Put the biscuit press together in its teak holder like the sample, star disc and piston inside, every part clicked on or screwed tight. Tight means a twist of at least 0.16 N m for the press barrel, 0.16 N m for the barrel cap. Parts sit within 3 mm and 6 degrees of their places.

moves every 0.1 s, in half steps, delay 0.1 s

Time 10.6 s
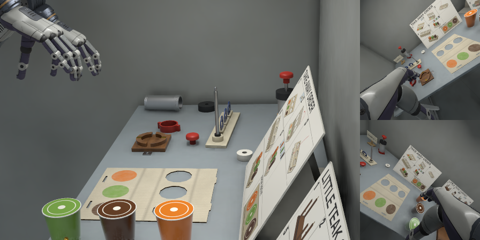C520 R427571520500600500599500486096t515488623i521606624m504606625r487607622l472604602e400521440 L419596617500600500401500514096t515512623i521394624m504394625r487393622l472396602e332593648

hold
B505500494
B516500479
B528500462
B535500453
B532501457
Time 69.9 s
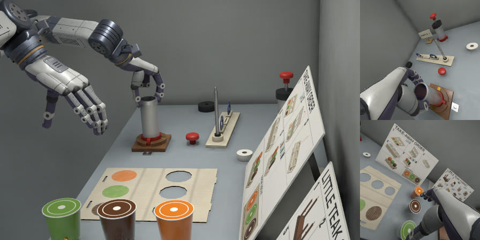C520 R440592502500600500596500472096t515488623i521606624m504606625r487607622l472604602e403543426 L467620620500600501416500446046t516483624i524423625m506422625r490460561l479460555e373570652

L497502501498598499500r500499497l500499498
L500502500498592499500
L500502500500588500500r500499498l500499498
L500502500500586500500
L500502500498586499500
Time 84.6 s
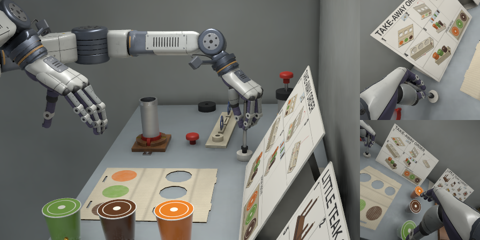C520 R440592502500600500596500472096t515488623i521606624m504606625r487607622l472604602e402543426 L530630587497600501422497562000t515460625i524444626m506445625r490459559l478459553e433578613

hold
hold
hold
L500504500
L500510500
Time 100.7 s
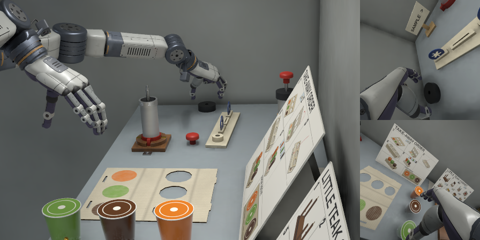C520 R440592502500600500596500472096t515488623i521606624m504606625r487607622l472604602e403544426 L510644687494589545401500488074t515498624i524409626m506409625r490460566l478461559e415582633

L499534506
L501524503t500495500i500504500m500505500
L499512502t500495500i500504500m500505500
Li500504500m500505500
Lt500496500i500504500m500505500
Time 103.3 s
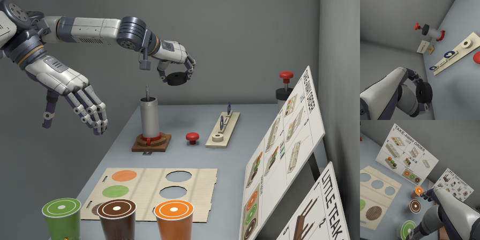C520 R440592502500600500596500472096t515488623i521606624m504606625r487607622l472604602e403544426 L485611647504582556401512489053t515488624i524420626m506421626r490459557l478459552e382571651

L448446412506500497500
L446456411505498496500
L446468411506498497500
L451484418506500497500
L465508439
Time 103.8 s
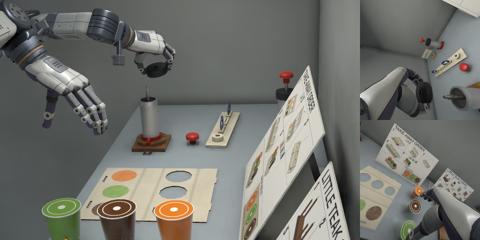C520 R440592502500600500596500472096t515488623i521606624m504606625r487607622l472604602e403544426 L471599625508579561402518489053t515488624i524420626m506421626r490458556l478459551e384571650

L480522466502500501500
L493520484
L497510494
hold
hold
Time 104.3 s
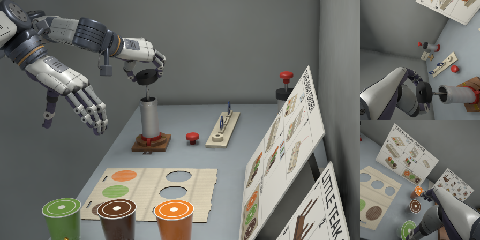C520 R440592502500600500596500472096t515488623i521606624m504606625r487607622l472604602e403544426 L467602619508578562402518490053t515488624i524420626m506421626r490458556l478459551e385571650

hold
hold
hold
L500514500504500497500
L497526501507500495500
L496532500
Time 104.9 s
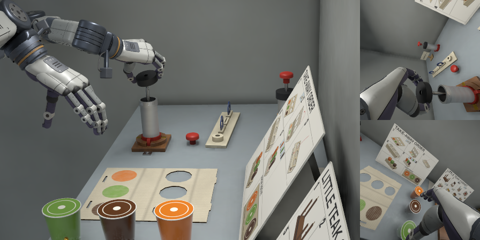C520 R440592502500600500596500472096t515488623i521606624m504606625r487607622l472604602e403544426 L467605619509576564402520490053t515488624i524420626m506421626r490458556l478459551e385571650

L497526501
L500524500
L500520500501500498500
L497516496
L495514493502500496500
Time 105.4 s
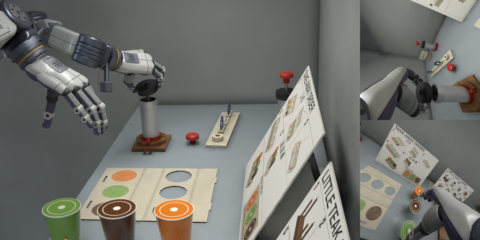C520 R440592502500600500596500472096t515488623i521606624m504606625r487607622l472604602e403544426 L467610619510575565403521491053t515488624i524420626m506421626r490458556l478459551e385571650

L497512494500500500500
L499512497496500503500
L503508504488500509500
L503508506483500514500
L504502505487500511500
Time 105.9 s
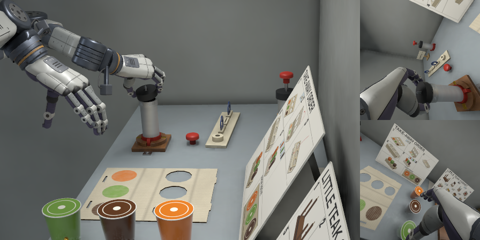C520 R440592502500600500596500472096t515488623i521606624m504606625r487607622l472604602e403544426 L467613618507580560402516489053t515488624i524420626m506421626r490458556l478459551e385571650

L502500501
hold
hold
L496504498501502498500
L496510495502502496500
L496512495
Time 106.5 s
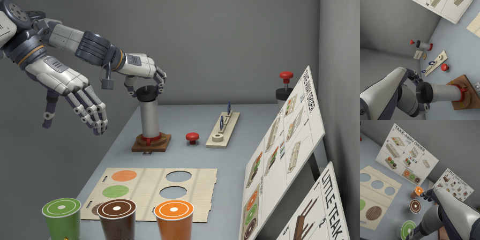C520 R440592502500600500596500472096t515488623i521606624m504606625r487607622l472604602e403544426 L467614618506581559402515490053t515488624i524420626m506421626r490458556l478459551e384571650

L499510497
L503508504
L505504507499500502500
L505502507492500507500
L506502506484500512500
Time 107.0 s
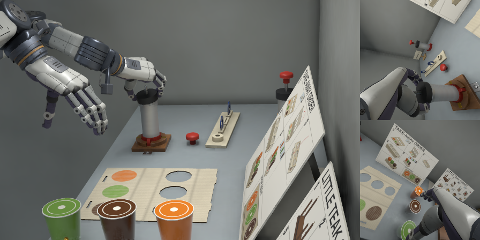C520 R440592502500600500596500472096t515488623i521606624m504606625r487607622l472604602e403544426 L467616619505582557401513490053t515488624i524420626m506421626r490458556l478459551e384571650

L503504506480500516500
L504504505480500516500
L501506503485500510500
L500506500
L500506500
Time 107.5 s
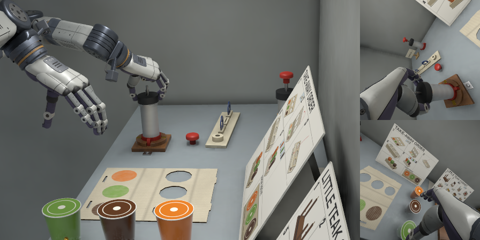C520 R440592502500600500596500472096t515488623i521606624m504606625r487607622l472604602e403544426 L467617619497589546401502489053t515488624i524420626m506421626r490458556l478459551e383571651

hold
L500502500
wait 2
Lt501492500i500504500m500505499
Lt499500500i500501500m500501500
Lt500502500i500498500m500498500
L500502500497500501500t500504500i500496500m500496500
L499502502487500499500t501506500i500493500m500492500r500501502l500501502
L499500506476500498500t501504500m500493500l500501504
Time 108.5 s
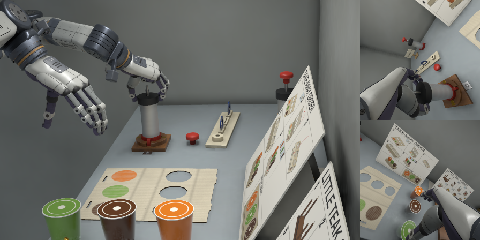C520 R440592502500600500596500472096t515488623i521606624m504606625r487607622l472604602e403544426 L467618619497590543401502489062t514492624i524416626m506416626r490458557l478459552e382571651

L498498508467500498500m500496500r500501506l500501503
L498498508465500497500m500500499r500501504l501502503
L499498506463500496500l501502503
L499500506465500497500t500495500i500503500m500505500r500500505l501501504
L499500506465500497500e463502505
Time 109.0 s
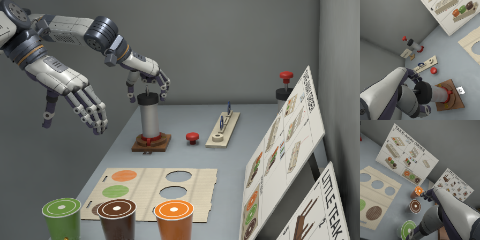C520 R440592502500600500596500472096t515488623i521606624m504606625r487607622l472604602e403544426 L467618620499598518401501488067t515494624i524412626m506413625r490460562l479461557e371569653

L499500506470500497500t500495500m500505500
L500500504480500498500t500496500i500503500m501505500
Lt500496500m500505500
Lt500501500i500504500m501500500
L500500500500500500500i500504500m500499500
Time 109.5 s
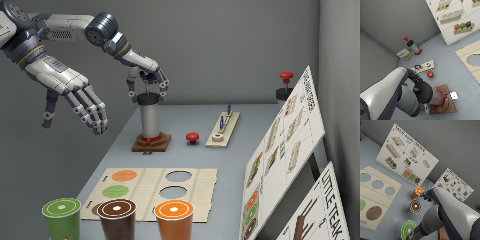C520 R440592502500600500596500472096t515488623i521606624m504606625r487607622l472604602e403544426 L467618620500600500401500488056t515489624i524417626m506418626r490460566l479461559e367569653

Li500504500
Lt500498500i500500499m500501500
Lt500493499i500502499m500504499r500500499
Lt500489499i500505499m500506499r500500497l500500498
Lt500489499i499506500m500506499l501500497
L500500500500508500500t501488499i499507500m500507499r500500497
L500502500500522500500r500500497l501499497
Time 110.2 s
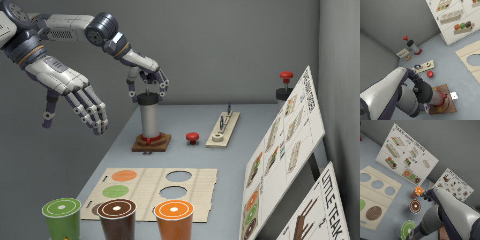C520 R440592502500600500596500472096t515488623i521606624m504606625r487607622l472604602e403544426 L467618620500600500400500490053t515488624i524420625m506419625r490460563l479461557e367569653

L500504500500544500500r500500497
L498504499500568500500t500488499r500500497l500500498
L499502502500582500500r500500497l500500498e504510500
L499502502500588500500
L500502500500590500500r499499497l500499498
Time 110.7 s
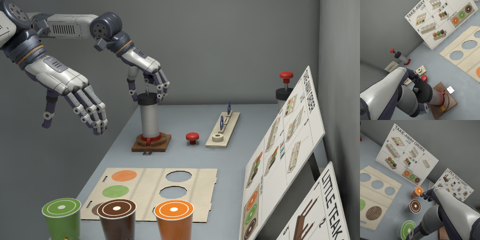C520 R440592502500600500596500472096t515488623i521606624m504606625r487607622l472604602e403544426 L467618620500600500407500538053t516487624i523420626m506419625r491460559l479461553e367570653

L500502500500598500500
L500502500500604500500
L500502500500608500500r500499499l500499499
L500502500502610501500
L502502501500584500500t500495500i500503500m500503500
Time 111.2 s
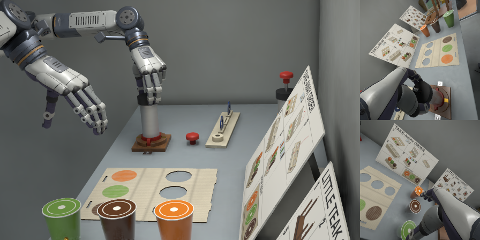C520 R440592502500600500596500472096t515488623i521606624m504606625r487607622l472604602e403544426 L467618620501600500470500595053t515487624i523420626m506419625r490459557l479459551e385572650

L502502501500544500500t500501500i500499500m500499500r500501500l500501501
L499500502t500502500i500497500m500497500
L499500502503500499500t499504500i500495500m500495500
L499500502502470501500t499505500i500494500m500494500r500501502l501500502
L500500500500428500500m500496500r500499505l501502503
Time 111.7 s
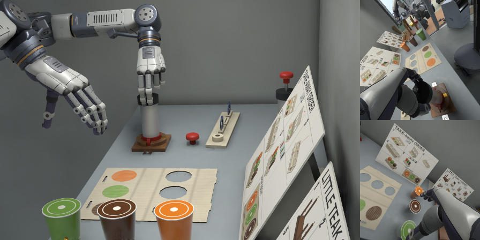C520 R440592502500600500596500472096t515488623i521606624m504606625r487607622l472604602e403544426 L467618620501600500497500600061t516491624i524416626m506415625r490460557l478460552e388572649

L497500501500396500500i500498500r500499505l501501505e408498527
L497498501500386500500r500501504
L498496499499390497500r500501503l500500502
L501498498499398497500r500500502l500500502e438492509
L501500498499406497500r500500502
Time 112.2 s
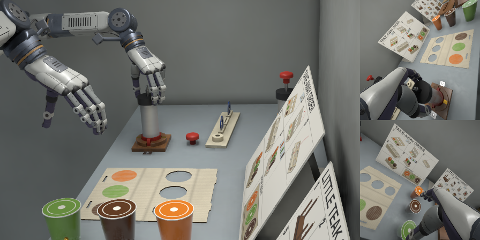C520 R440592502500600500596500472096t515488623i521606624m504606625r487607622l472604602e403544426 L467618620500600501416499554067t515494624i524413626m506412625r490460564l479461558e368570653

L502500496498410499500r500500502l500500502
L501500498498412499500
L501498498498410499500t500499500e512500500
L502500501500404500500
L503500499500398500500
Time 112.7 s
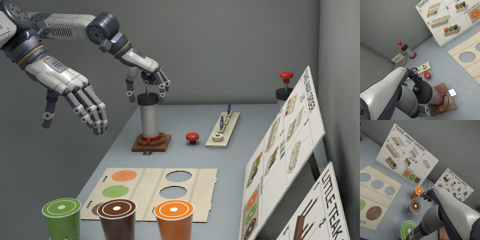C520 R440592502500600500596500472096t515488623i521606624m504606625r487607622l472604602e403544426 L467618620500600500401500487067t515494624i524413626m506412625r490460566l478461560e368569653

L503500499500392500500
L502500501500388500500t500495500i500504500m500505500
L502500501500386500500
L502500501501396503500t500495500i500504500m500505500
L500502500501438503500t500496500i500504500m500505500
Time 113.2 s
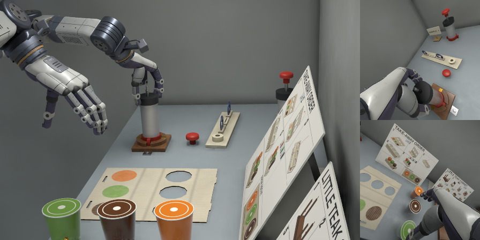C520 R440592502500600500596500472096t515488623i521606624m504606625r487607622l472604602e403544426 L467618620502600499452500412058t515490624i524416626m506417625r490460566l478461560e390572648

L500502500501476503500t500496500i500505500m500505500
Lt500501500i500505500m500501500
Lt500499500i500500499
Lt500494500i500501500m500503500l500500499
Lt500489500i499503500m500505499r500500497l501500498
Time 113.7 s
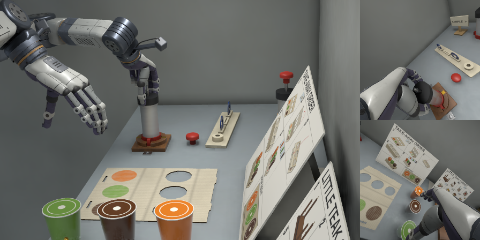C520 R440592502500600500596500472096t515488623i521606624m504606625r487607622l472604602e403544426 L467618620501600500469500405056t515489624i524419625m507418626r490460566l478461560e393573647

Lt500488499i499506500m500507499l501499497
L499502502500510500500r500500497
L499504502500526500500i500507499m499508498r500500497l501500497
L499504502500556500500t500489499r500500497l500500498
L500504500500584500500t500488499r500500497l500500498
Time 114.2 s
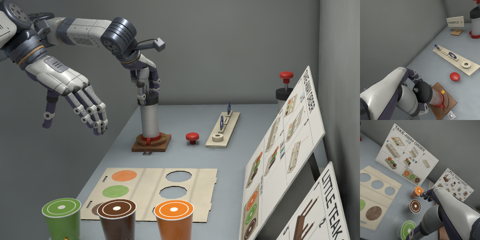C520 R440592502500600500596500472096t515488623i521606624m504606625r487607622l472604602e403544426 L467618620501600500452500412053t515488624i524420625m506420625r490460561l479461555e388572649

L498502499500604500500i499505500m500506499r500500497l500500498e406488526
L497502501500610500500
L497502501500608500500r500499498l500499498
L499502502501602498500
L500502500501596498500
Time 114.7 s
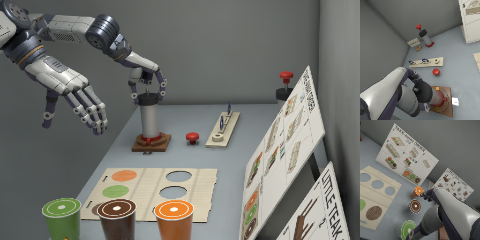C520 R440592502500600500596500472096t515488623i521606624m504606625r487607622l472604602e403544426 L467618620499600500403499475053t516487624i523420626m506419625r491460558l479460552e368568653

L499502502498592499500t498488498r499499499l500499499
L501502503498588499500
L501502503498590499500
L502502501501590498500t498489499r500498499
L502502501500596500500
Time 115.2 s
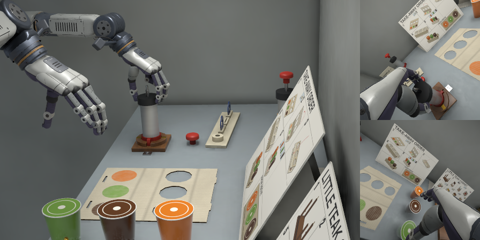C520 R440592502500600500596500472096t515488623i521606624m504606625r487607622l472604602e403544426 L467619620500600500414500551053t515487624i523420626m506419625r490459557l478459551e369569653

L502502501500602500500
L502502501500608500500
L502502501500612500500
L502500501500590500500t499494500i500503500m500503500
L502500501499548502500t501500500i500499500m500501500
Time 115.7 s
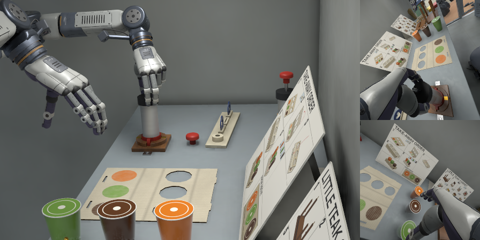C520 R440592502500600500596500472096t515488623i521606624m504606625r487607622l472604602e403544426 L467619620501600500486500599053t515487624i523420626m506419625r490457556l478459551e388572649

Lt500502500i500498500m500498500
L500500500500502500500t499504500i500496500m500496500
L500500500500476500500t499506500i500494500m500494500r500501502l500501502
L500502500500432500500m500496500r500503503l500501504
L500500500500400500500t500502500r500502506l500501503
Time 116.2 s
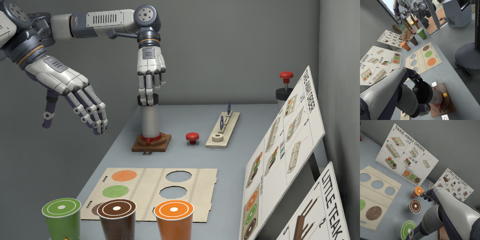C520 R440592502500600500596500472096t515488623i521606624m504606625r487607622l472604602e403544426 L467619620500600500487500599064t515493624i524414626m506414625r490458557l478459552e385572650

L497498501500386500500r500501504l501501505e406486521
L498498499498390499500
L501498498499400497500r500500502l501501504
L501498498499410497500r500500502l500500502e457486504
L501500498498412499500r500500502
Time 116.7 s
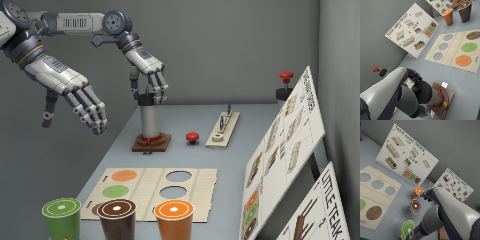C520 R440592502500600500596500472096t515488623i521606624m504606625r487607622l472604602e403544426 L467619620500600501414500550066t515494624i524413626m506413625r490460563l479461559e367568653

L500500500498414499500r500500502
L500500500500412500500r500500502
L500498500500408500500e526504498
L503500499500402500500
L503500499500394500500
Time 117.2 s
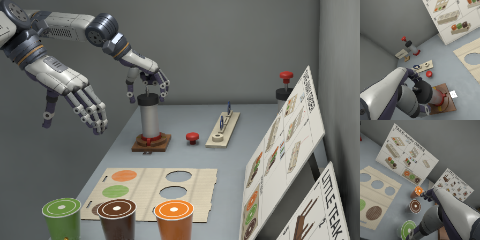C520 R440592502500600500596500472096t515488623i521606624m504606625r487607622l472604602e403544426 L467619620500600500403500475066t515494624i524413626m506413625r490460566l478461559e370567653

L503502499500388500500t500495500i500504500m500505500
L502500501500384500500
L502500501500390500500t500495500i500504500m500505500
L500502500501426503500t500495500i500504500m500505500
L498502499501466503500t500501500i500505500m500505500
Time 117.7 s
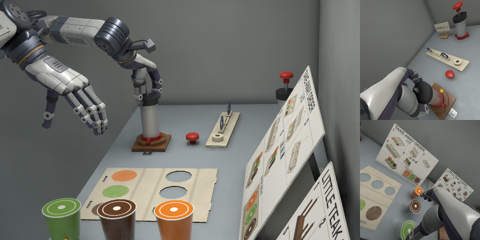C520 R440592502500600500596500472096t515488623i521606624m504606625r487607622l472604602e403544426 L467619620502600500466500406056t515489624i524418626m506418626r490460566l479461559e392573648

Li500505500m500501500
Lt500499500i500500499
Lt500494500i500502500m500503499
Lt500489500i499504500m500505499r500500497l500500498
Lt500488499i499506500m500507499l501500497
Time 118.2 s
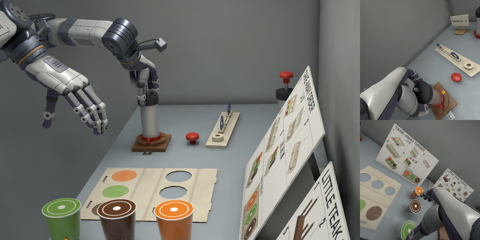C520 R440592502500600500596500472096t515488623i521606624m504606625r487607622l472604602e403544426 L467619620501600500469500405055t515488624i524419625m506419625r490460566l478461559e393573647

L500500500500506500500r500500497
L500502500500522500500t501489499i499507499m500508499r500500497l501499498
L500504500500546500500r500500497l501500498
L500504500500576500500t500489499m500507499r500500497l500500498
L500502500500600500500e410478526
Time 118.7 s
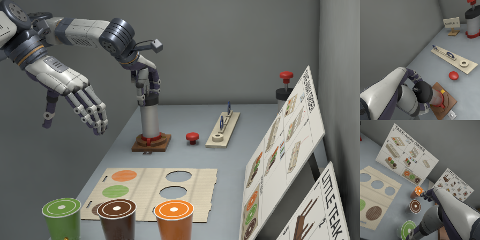C520 R440592502500600500596500472096t515488623i521606624m504606625r487607622l472604602e403544426 L467619620501600500449500414053t516488625i523420625m506420625r490460561l479460555e385570650

L498502499500608500500t500488499r500499497l500500498
L498502499500606500500
L498502499500600500500i500506500l500499498
L498502499498594499500
L500502500498588499500t499489499r499499499l500499499
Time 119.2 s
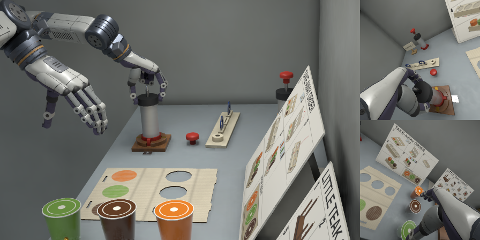C520 R440592502500600500596500472096t515488623i521606624m504606625r487607622l472604602e403544426 L467619620500600501401500485053t516488625i524420625m506419626r490459557l479460552e367566653

L500502500498586499500
L500502500500586500500
L500502500500586500500r500499499l500499499
L500502500500588500500
L499502502500596500500
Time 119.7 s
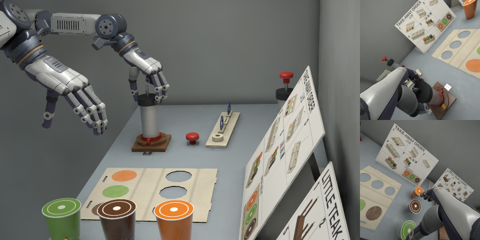C520 R440592502500600500596500472096t515488623i521606624m504606625r487607622l472604602e403544426 L467619620500600500422500563053t515488624i524420626m506419626r490458556l478458551e370567653

L500502500500604500500
L500502500500608500500
L500502500500606500500t500491499i500505499m500505499
L500500500500574500500t500496500i500502500m500502500
L500500500500534500500t500501500i500499500m500499500
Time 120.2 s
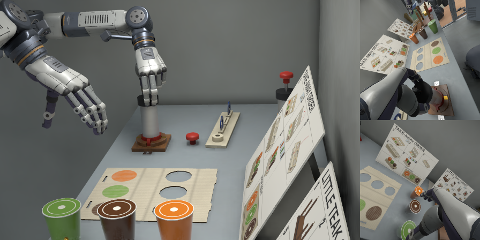C520 R440592502500600500596500472096t515488623i521606624m504606625r487607622l472604602e403544426 L467619620500600499491501600053t515488624i524420625m506419626r490458556l478458551e389572649

Lt500502500i500496500m500497500
L500500500501494498500t500504500i500495500m500495500
L500500500502458501500t500505500i500494500m500494500r500502503l500501501
L500500500502416501500m500496500r500502506l501502505
L499500502500392500500t500501500r500501505l500502504
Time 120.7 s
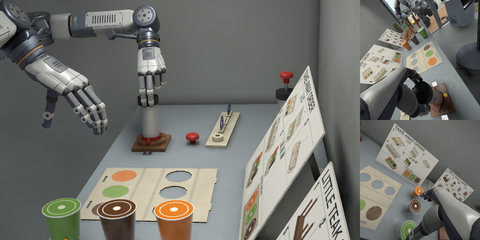C520 R440592502500600500596500472096t515488623i521606624m504606625r487607622l472604602e403544426 L467619620500600500480500598065t515493625i524414626m506413626r490459558l478459552e383570650

L497498501499388497500r500500503l501501506e405482518
L498498499499394497500r500500502
L501498498498404499500r500500502l501501503
L501498498498414499500r500500502
L501500498498418499500r500500502l500500501
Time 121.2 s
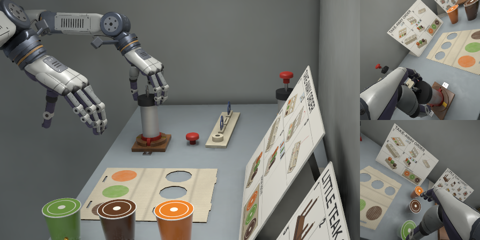C520 R440592502500600500596500472096t515488623i521606624m504606625r487607622l472604602e403544426 L467619620499600500411499545066t515494624i524413626m506413626r490460563l479461559e367565653

L499500497498418499500r500500502e493494501
L500500500500414500500r500500502
L502498501501410498500
L502500501500404500500
L503500499500398500500
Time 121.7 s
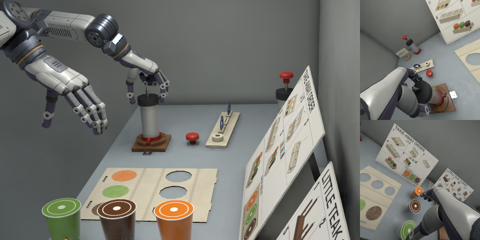C520 R440592502500600500596500472096t515488623i521606624m504606625r487607622l472604602e403544426 L467619620500600500404500473066t515494624i524413626m506413626r490460566l479461560e371565653

L503502499500390500500t500495500i500505500m500505500
L502502501500384500500
L502500501500392500500i500505500m500505500
L500500500501430503500t500496500i500505500m500505500
L498502499501470503500t500501500i500505500m500506500
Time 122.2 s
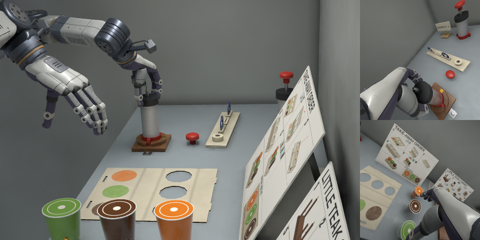C520 R440592502500600500596500472096t515488623i521606624m504606625r487607622l472604602e403544426 L467619620502600500463500407057t515489624i524418626m506418626r490460566l479461560e392573648

Li500505500m500501500
Lt500496500i499501500m500502499
Lt501491500i499503500m500504499r500500498l500500498
Lt501487499i499505499m500506498r500500497l501500497
Lt500489499i499506499r500500497
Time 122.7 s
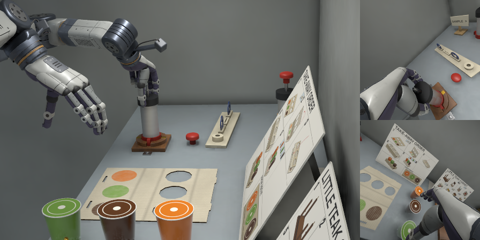C520 R440592502500600500596500472096t515488623i521606624m504606625r487607622l472604602e403544426 L467619620501600500469500405054t515488625i524420626m506419626r490460565l479461558e393573647

L498502499499508502500t500489499i499508499m500508499r500500497l501499497
L498502499499524502500r500500497
L500504500500550500500r500500497l500500498
L500504500500580500500r500500497l500500498
L498502499500600500500e406468526
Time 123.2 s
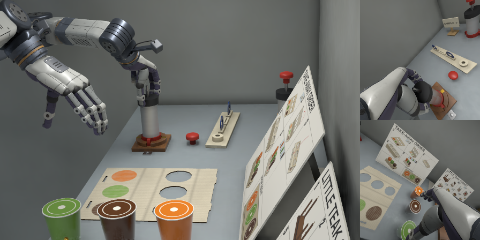C520 R440592502500600500596500472096t515488623i521606624m504606625r487607622l472604602e403544426 L467619620500600500441500419053t516488625i524421625m506420625r490460560l479460554e385570650

L498502499500608500500i500506500m500506499r500499497l500499498
L498504499500608500500
L498504499500600500500
L498502499500594500500t499489499r499499499l500499499
L500502500498588499500
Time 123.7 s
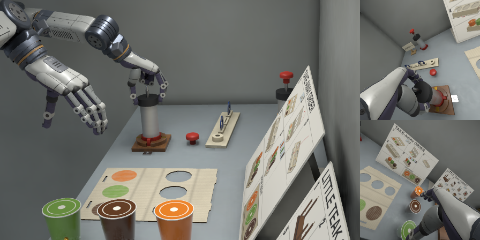C520 R440592502500600500596500472096t515488623i521606624m504606625r487607622l472604602e403544426 L467619620500600501401500487053t515487625i524420626m506419625r490459557l479459552e367563653

L499502502498584499500
L499502502498584499500i499507499r500498499
L499502502500584500500
L500502500500586500500
L502502501500596500500
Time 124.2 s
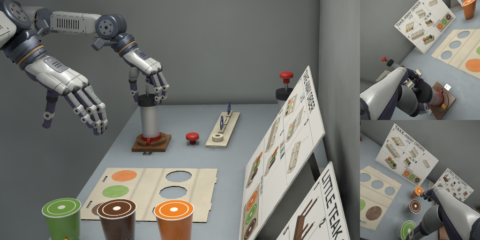C520 R440592502500600500596500472096t515488623i521606624m504606625r487607622l472604602e403544426 L467619620500600500418500557053t515488625i524420625m506419625r490457556l478458551e370565653

L502502501500604500500
L502502501500610500500
L500502500500604500500t500491499i500505500m500506499
L500500500500572500500t500497500i500502500m500502500
L502500501500534500500t500501500i500499500m500499500
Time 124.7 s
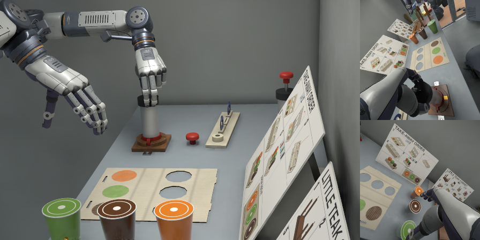C520 R440592502500600500596500472096t515488623i521606624m504606625r487607622l472604602e403544426 L467619620500600499491501600053t515488624i524421625m506420626r490457556l478458551e389572649

Lt500502500i500496500m500496500
L500500500503494499500t499504500i500495500m500494500
L500500500502458501500t499505500i500493500m500494500r500500503l500500502
L502500501500416500500t500503500i499495500r500502506l500500503
L499500502500392500500m500499500r500501504l500501503
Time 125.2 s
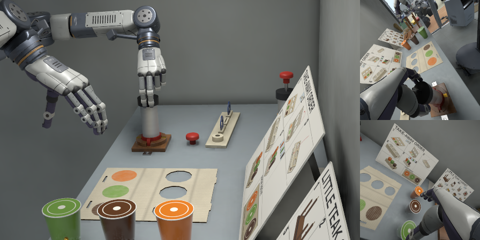C520 R441592502500600500596500472096t515488623i521606624m504606625r487607622l472604602e403544426 L467619620500600500480500598065t515493625i524414626m506413626r490457558l478458552e383570650

L497498501500388500500r500502505l501502506e411470517
L498498499498396499500r500501504l501503504e424460508
L501498498499410497500r500502503l501501503e449452501
L501500498501420498500r500500502l500500502
L501498498499422497500r500500502
